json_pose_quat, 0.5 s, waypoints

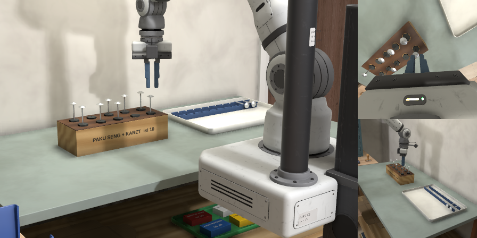R 590 32 161, -3 2 -100, -54 -84 0, 12. Base. Camera -813 948 506, 78 -56 -26, -58 -81 0
{"arm": {"position": [0.590, 0.032, 0.161], "rotation": [0.004, -0.960, 0.279, 0.016], "gripper": 0.012}, "base": [0.000, 0.000, 0.000]}

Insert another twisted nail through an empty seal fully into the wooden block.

{"arm": {"position": [0.609, -0.058, 0.167], "rotation": [0.054, -0.841, 0.533, 0.082], "gripper": 0.018}}
